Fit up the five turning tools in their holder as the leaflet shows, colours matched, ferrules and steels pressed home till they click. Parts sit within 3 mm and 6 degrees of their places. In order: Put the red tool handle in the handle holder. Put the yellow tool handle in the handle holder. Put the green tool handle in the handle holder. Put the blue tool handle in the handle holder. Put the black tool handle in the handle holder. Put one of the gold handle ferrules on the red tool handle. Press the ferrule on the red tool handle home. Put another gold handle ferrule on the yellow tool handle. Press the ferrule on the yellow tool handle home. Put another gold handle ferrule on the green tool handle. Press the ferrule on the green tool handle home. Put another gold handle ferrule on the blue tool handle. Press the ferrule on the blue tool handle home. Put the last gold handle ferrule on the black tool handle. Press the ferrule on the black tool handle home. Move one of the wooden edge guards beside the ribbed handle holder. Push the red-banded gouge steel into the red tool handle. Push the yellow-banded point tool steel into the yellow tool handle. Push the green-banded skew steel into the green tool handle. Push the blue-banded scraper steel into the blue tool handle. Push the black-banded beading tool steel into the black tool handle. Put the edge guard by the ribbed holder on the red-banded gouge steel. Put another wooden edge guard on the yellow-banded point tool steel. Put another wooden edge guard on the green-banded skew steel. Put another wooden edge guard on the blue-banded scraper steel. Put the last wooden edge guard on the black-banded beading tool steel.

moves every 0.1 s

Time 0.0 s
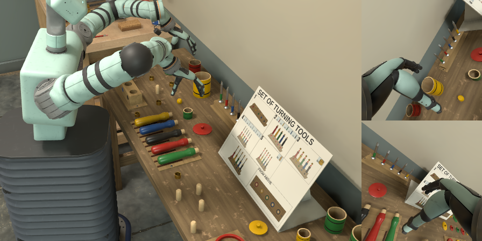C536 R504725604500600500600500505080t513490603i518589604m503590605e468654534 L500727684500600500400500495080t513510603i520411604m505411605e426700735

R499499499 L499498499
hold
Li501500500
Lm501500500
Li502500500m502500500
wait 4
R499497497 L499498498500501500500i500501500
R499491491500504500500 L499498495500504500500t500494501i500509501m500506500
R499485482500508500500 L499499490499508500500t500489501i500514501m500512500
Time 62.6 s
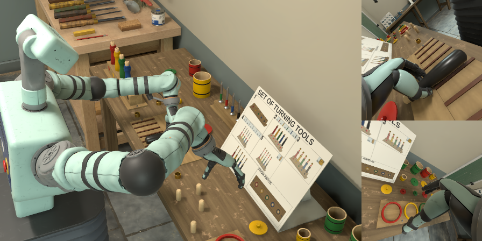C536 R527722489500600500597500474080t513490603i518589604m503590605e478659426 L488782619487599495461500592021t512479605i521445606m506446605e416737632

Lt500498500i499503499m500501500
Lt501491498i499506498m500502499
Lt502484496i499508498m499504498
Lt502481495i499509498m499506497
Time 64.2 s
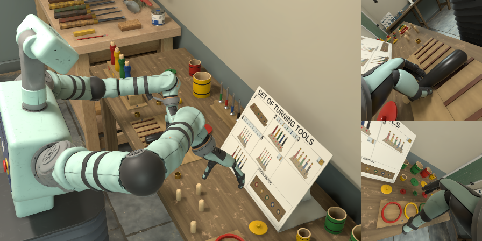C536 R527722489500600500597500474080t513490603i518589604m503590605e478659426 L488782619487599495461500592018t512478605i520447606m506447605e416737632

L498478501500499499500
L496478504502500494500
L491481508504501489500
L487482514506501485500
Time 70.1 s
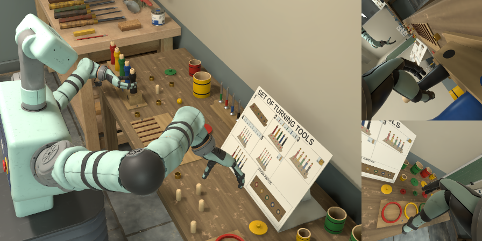C536 R527722489500600500597500474080t513490603i518589604m503590605e478659426 L448760683593518531468501595041t513488605i520433606m506434605e371757627

hold
L498498499
L490497496
L481494493t500496500i500503500m500503500
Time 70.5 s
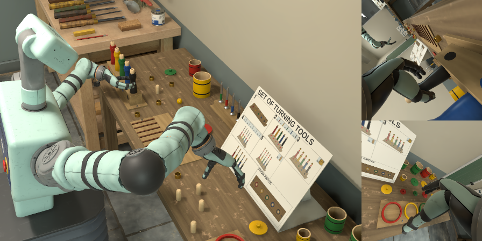C536 R527722489500600500597500474080t513490603i518589604m503590605e478659426 L445760682593518531468501595042t513489605i520433605m506433605e369757626

L474490491i499501500m500501500
L472484490t500491499i499504500m499504499
L479471492t500499500i499500500m499500500
L487458495t500494499i500504500m500504500
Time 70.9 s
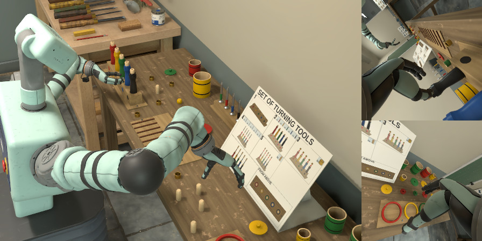C536 R526721489500600500597500474080t513490603i518589604m503590605e478659426 L435750679593519531468501595034t513483604i519436605m505436605e359757624

L495452497t500502500i500501500m500501500
L501449499m500501500
L504448501
L506449502
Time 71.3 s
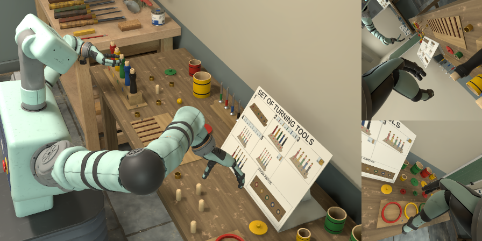C536 R527722489500600500597500474080t513490603i518589604m503590605e478659426 L435731679593519531468501595033t513484604i520437605m505437605e356749631

L508451502
L508455501
L507464501
L505475501
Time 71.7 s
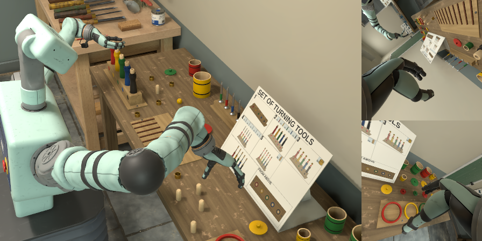C536 R527722489500600500597500474080t513490603i518589604m503590605e478659426 L439712680593519531468501595034t513484604i520437605m505437605e358739638

L502486500
hold
hold
hold
B500502499
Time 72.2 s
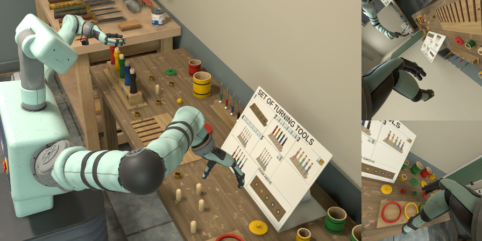C536 R527721489500600500597500474080t513490603i518589604m503590605e478659426 L440710681593518531468501595034t513484604i520437605m505437605e358738640

B501510496
B502522491
B503533486
B504542483
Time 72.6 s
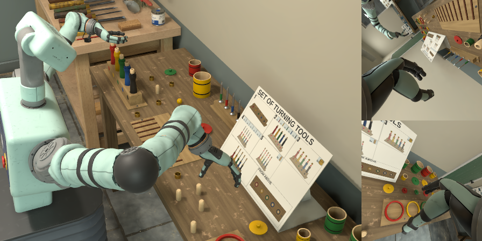C536 R524722492500600501596501471080t513490603i518589604m503590605e473659432 L442709686594518529471501596034t513484604i520437605m505437605e359738649

B505550480
B506557477
B506562475
B506564474
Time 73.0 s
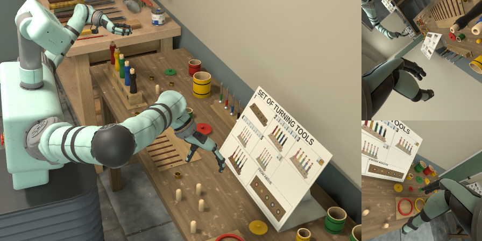C536 R514722508500600500594500465080t513490603i518589604m503590605e460659450 L446709707596518522477501597034t513484604i520437605m505437605e361738674

B507564474
B507562475
B506558477
B505552479
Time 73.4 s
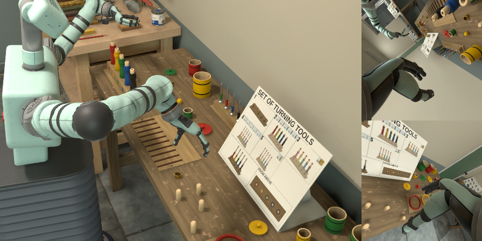C536 R505721525500600500591500458080t513490603i518589604m503590605e447659471 L452710729597518514485502599034t513484604i520437605m505437605e365738702

B504544482
B503534486
B502524490
B501513495
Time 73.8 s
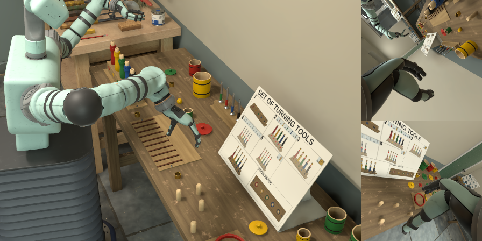C536 R500721535500600500589500454080t513490603i518589604m503590605e439659483 L457710741598518510490502599034t513484604i520437605m505437605e368738718

hold
hold
hold
hold
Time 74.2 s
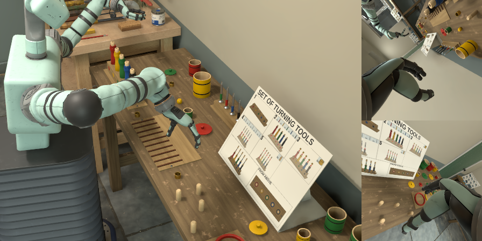C536 R500722534500600500588500453080t513490603i518589604m503590605e439659484 L457709740598518510490501599034t513484604i520437605m505437605e369738719

hold
hold
hold
hold
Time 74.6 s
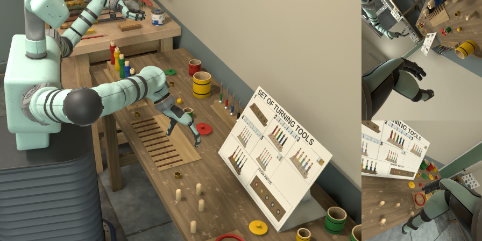C536 R500722535500600500588500453080t513490603i518589604m503590605e439659485 L457710741598518510490501599034t513484604i520437605m505437605e369738719

hold
hold
L500499499500500504500
L500500499500500508500
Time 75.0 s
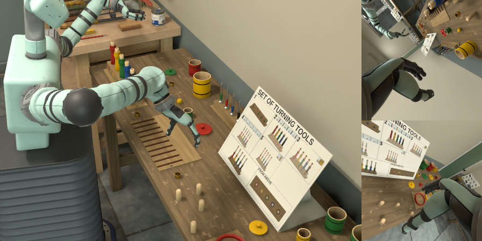C536 R500721535500600500588500453080t513490603i518589604m503590605e439659484 L457710741598519510490501599034t513484604i520437605m505437605e368737720

L500502498499501512500
L501504496499501515500
L502507495499501517500
L503509495499501517500
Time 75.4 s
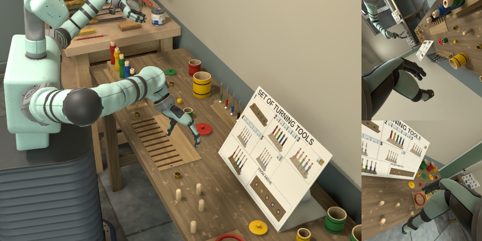C536 R500721535500600500588500453080t513490603i518589604m503590605e439659484 L458713740591541508491500600034t513484604i520437605m505437605e367728723

L503511495500502517500
L503512495499502517500
L503513495499501517500
L503515495500501518500
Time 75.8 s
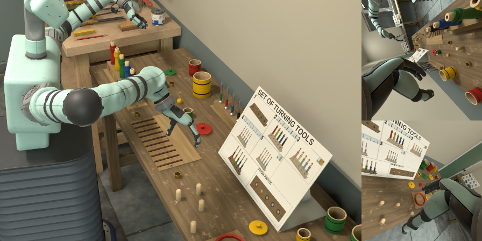C536 R500722535500600500588500453080t513490603i518589604m503590605e439659484 L459720738577563505493500600034t513484604i520437605m505437605e369719727

L504517495500501518500
L504518495499501517500
L503520495499501517500
L503522495499501517500
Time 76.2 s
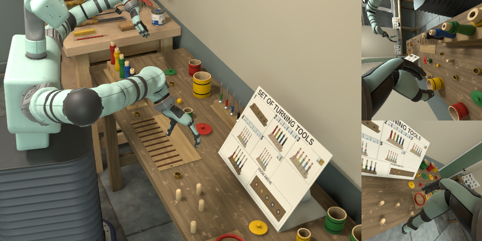C536 R500722535500600500588500453080t513490603i518589604m503590605e439659484 L461730736557582503495499600034t513484604i520437605m505437605e375712728

L504523495500501517500
L504526494500501517500
L504529494499501517500
L504532495499501517500
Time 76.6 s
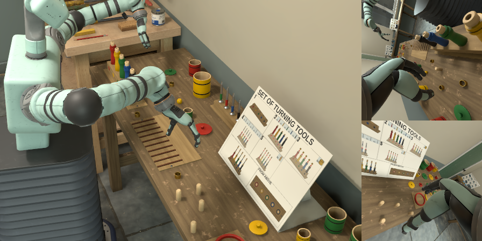C536 R500722535500600500588500453080t513490603i518589604m503590605e439659484 L462743734534594501497500600034t513484604i520437605m505437605e385711727

L504537495500501517500
L504542496500501516500
L503543497500501514500
L502541497500501512500
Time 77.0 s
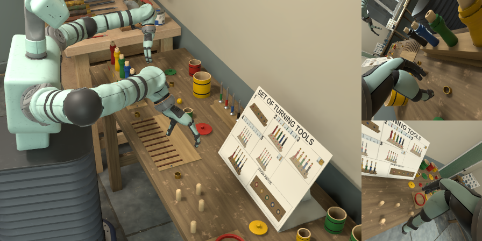C536 R500722535500600500589500453080t513490603i518589604m503590605e439659484 L463762733509600500499501600034t513484604i520437605m505437605e398717723

L501533497501500509500
L500523498501500505500
L499511499
L499501499
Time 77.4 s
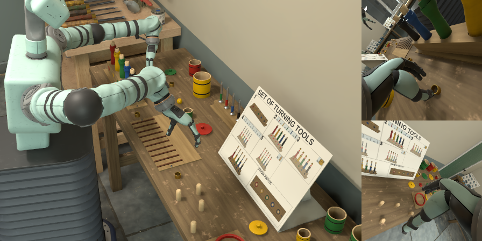C536 R500722535500600500589500453080t513490603i518589604m503590605e439659484 L464773733500600500500500600034t513484604i520437605m505437605e405722719

hold
L499498499500500500500
hold
hold
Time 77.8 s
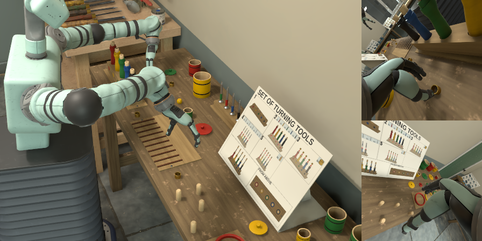C536 R500722535500600500588500453080t513490603i518589604m503590605e439659484 L464774732500600500500500600034t513484604i520437605m505437605e405722719

L500506500
L500513501
L500517501
L500518500501500500500
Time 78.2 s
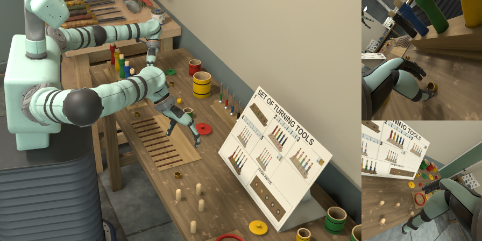C536 R500722535500600500588500453080t513490603i518589604m503590605e439659484 L464779733500600499500501600034t513484604i520437605m505437605e408724717

L500515499
L499510499
L499505499
hold
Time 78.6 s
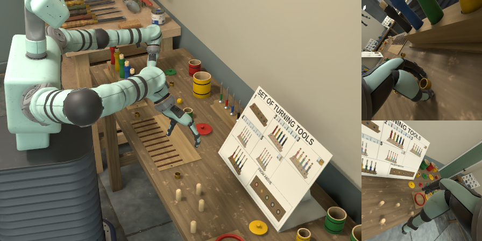C536 R500722535500600500589500453080t513490603i518589604m503590605e439659484 L464785733500600500500500600034t513484604i520437605m505437605e410726715

hold
Lt500498500i500502500m500502500
Lt500496500i500504500m500504500
hold
Lt500496500i500504500m500504500
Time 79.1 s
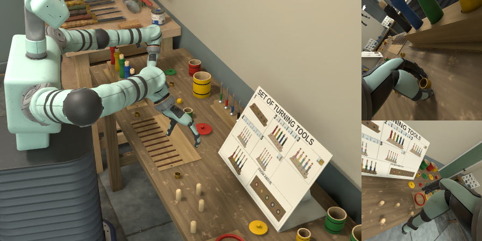C536 R500722535500600500588500453080t513490603i518589604m503590605e439659484 L464785733500600500500500600028t513481604i520440605m505440605e410726715

Lt500496500i500504500m500504500
Li500504500m500504500
Lt500496500i500504500m500504500
Lt500496500i500504500m500504500
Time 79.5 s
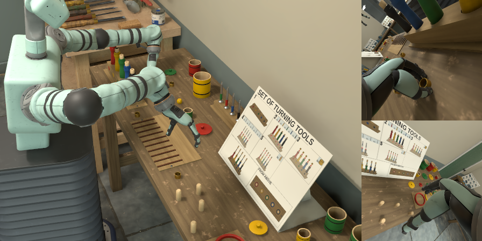C536 R500722535500600500588500453080t513490603i518589604m503590605e439659484 L464785733500600500500500600020t513478604i519445605m505445605e410726715

Li500504500m500504500
Lt499501500i500504500m500499500
Lt500498500i501500500m500501500
Lt500492498i500501499m500503499
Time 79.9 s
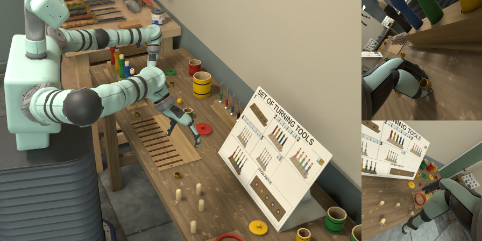C536 R500722535500600500588500453080t513490603i518589604m503590605e439659484 L464785733500600500500500600018t513478605i520447605m505446605e410726715

Lt501488497i499503499m500505498
Lt501491498i499503499m500504499
Lt500492498i499504499m500505498
hold
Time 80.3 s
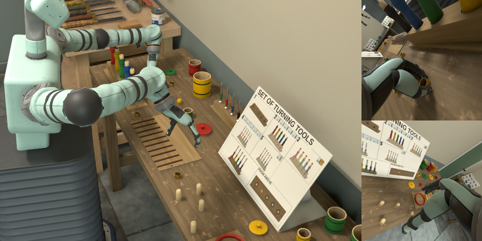C536 R500722535500600500588500453080t513490603i518589604m503590605e439659484 L464785733500600500500500600016t513475604i520447605m505446605e410726715

hold
L499486499500498500500
L499472499500495500500
L499461499500490500500
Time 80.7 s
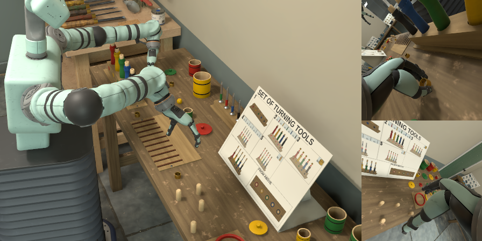C536 R500722535500600500589500453080t513490603i518589604m503590605e439659484 L464777733500600501494499600016t513475604i520447605m505446605e407724718

L499454499500485500500t501490497i500505499m500506498
L500455498499482499500t501489497
L500459498499481499500t501488497
L501463499499481500500m500507498
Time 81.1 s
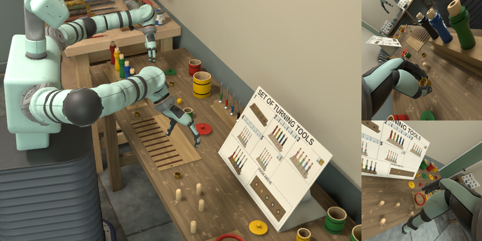C536 R500721535500600500588500453080t513490603i518589604m503590605e439659484 L465759733500600501468499595015t513475604i520448605m505446605e396717724

L501467499499482500500
L501470499499482499500i499505498
L501473499499481500500
L501474498499482500500
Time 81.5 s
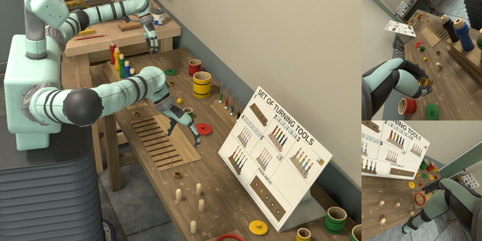C536 R500722535500600500588500453080t513490603i518589604m503590605e439659484 L466748733500600501445499583015t513475604i520448605m506446606e388710727

L501476498500482499500
L501477499500482499500t501490497i499504499m499506497e485482503
L501478499500482500500t501489497i499505499m499507497
L501480499500482500500
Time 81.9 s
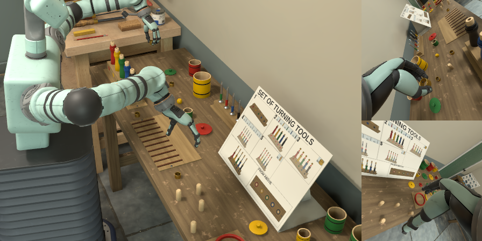C536 R500721535500600500588500453080t513490603i518589604m503590605e439659484 L467737733499600501422499562015t514475604i520448605m505447605e382702729

L501481498500481499500t501490497i499504499m500506498
L501481498499481499500t501488496i499505498
L501481499499482500500
L501483499500482500500m500506497
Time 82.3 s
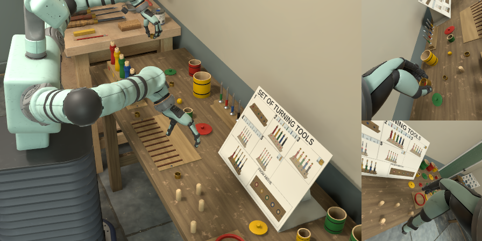C536 R500722535500600500588500453080t513490603i518589604m503590605e439659484 L468729732499600500407499537015t514475604i520448605m505446605e377694729

L501484499500482499500t500489497
L500484498500482499500
L500484498500482500500
L501485499500482500500
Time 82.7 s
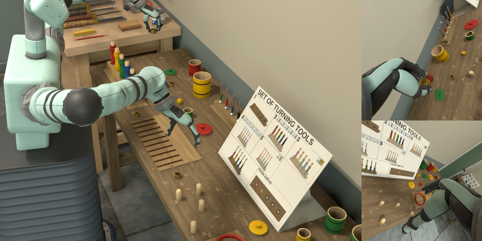C536 R500721535500600500588500453080t513490603i518589604m503590605e439659484 L469723732500600500400500510015t514475604i520448605m505447605e373686728

L501486499500482500500
L501487498500482500500
L501487499500482500500
L501488499500482499500
